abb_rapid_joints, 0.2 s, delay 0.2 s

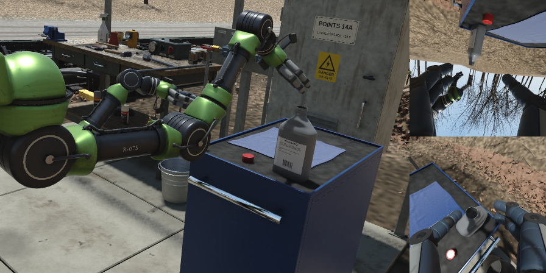R joints 5 77 69 6 -92 110, 838 -342 1203, 51 -56 -66, -67 -73 11, 52, tips 0 -35 146, 12 34 147, -12 34 147. L joints -5 46 91 29 -63 -112, 776 -16 1079, 30 -94 -18, 94 33 -11, 81, tips 0 50 146, 12 -49 147, -12 -49 147. Torso joints 398. Camera -268 -878 1428, 75 58 -32, 64 -76 10
T_ROB_R: MoveAbsJ [4.6,77.4,69.2,6.3,-91.6,110.2], vmax, fine, tool0;
T_ROB_R: g_MoveTo 51.9;
T_ROB_R: Set_thumb [0.0,-35.0,145.5];
T_ROB_R: Set_index [11.5,34.0,146.9];
T_ROB_R: Set_middle [-11.5,34.0,146.9];
T_ROB_L: MoveAbsJ [-5.2,45.9,90.6,29.0,-62.5,-111.9], vmax, fine, tool0;
T_ROB_L: g_MoveTo 81.2;
T_ROB_L: Set_thumb [0.0,49.8,145.8];
T_ROB_L: Set_index [11.5,-48.5,147.0];
T_ROB_L: Set_middle [-11.5,-48.5,147.0];
Set_torso [398.3];

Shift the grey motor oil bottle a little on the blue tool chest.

T_ROB_R: MoveAbsJ [9.5,94.1,33.1,20.0,-85.3,122.2], vmax, fine, tool0;
T_ROB_R: g_MoveTo 52.0;
T_ROB_R: Set_thumb [0.0,-35.2,145.5];
T_ROB_R: Set_index [11.5,34.3,147.0];
T_ROB_R: Set_middle [-11.5,34.3,147.0];
T_ROB_L: MoveAbsJ [-5.7,48.6,88.0,33.5,-59.6,-119.0], vmax, fine, tool0;
T_ROB_L: g_MoveTo 81.5;
T_ROB_L: Set_thumb [0.0,49.6,146.1];
T_ROB_L: Set_index [11.5,-48.9,147.0];
T_ROB_L: Set_middle [-11.5,-48.9,147.0];
